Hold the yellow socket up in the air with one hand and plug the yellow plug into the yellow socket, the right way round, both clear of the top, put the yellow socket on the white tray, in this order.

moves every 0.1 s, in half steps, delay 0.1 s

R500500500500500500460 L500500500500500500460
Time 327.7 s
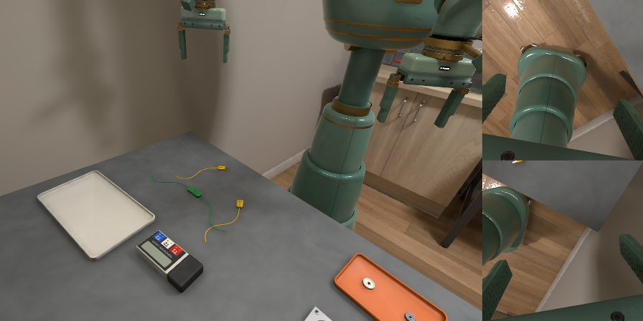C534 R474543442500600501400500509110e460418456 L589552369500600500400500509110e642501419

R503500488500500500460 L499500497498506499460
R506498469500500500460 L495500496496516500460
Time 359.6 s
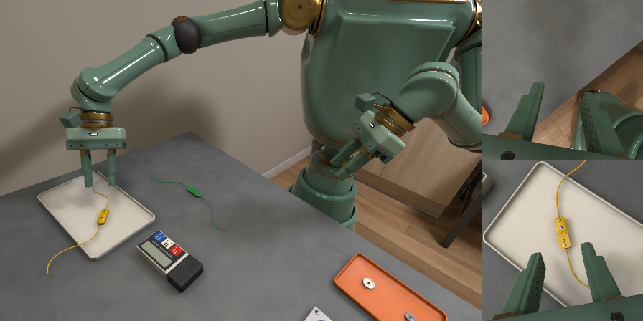C534 R422597363508586450401499483038e460527443 L554578360450587505509500600038e643560380

R496458531
R499474522
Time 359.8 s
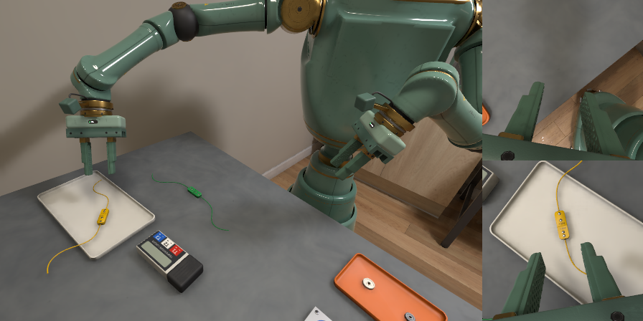C534 R422592366508586450401500483038e459519447 L554578360450587505509500600038e643560380

R500488509
hold
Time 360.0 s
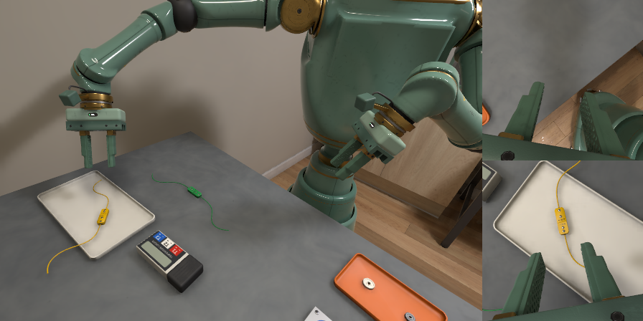C534 R422590368508586450401500483038e458514448 L554578360450587505509500600038e643560380

hold
hold
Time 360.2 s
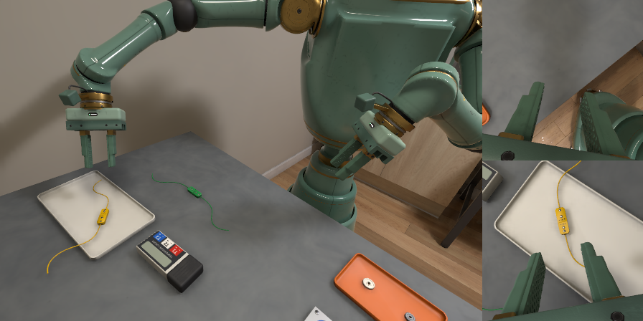C534 R422590368508586450401500483038e458514448 L554578360450587505509500600038e643560380

hold
hold
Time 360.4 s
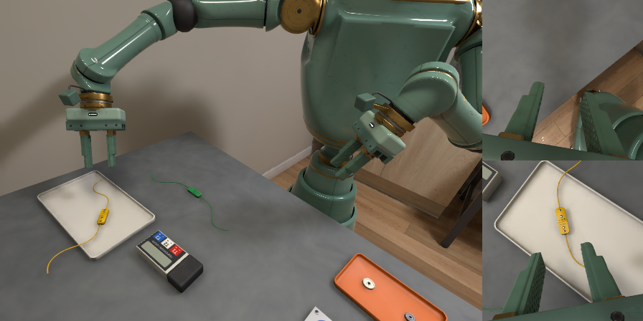C534 R422590368508586450401500483038e458514448 L554578360450587505509500600038e643560380

hold
hold
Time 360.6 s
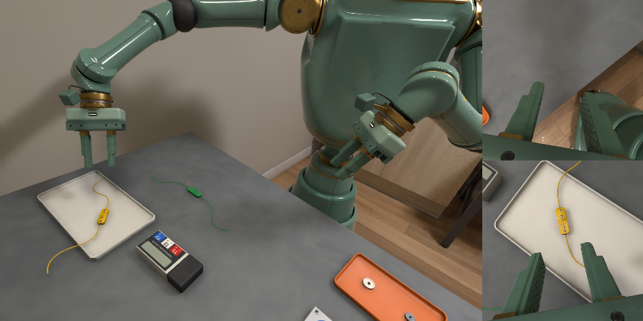C534 R422590368508586450401500483038e458514448 L554578360450587504509500600038e643560380

hold
hold
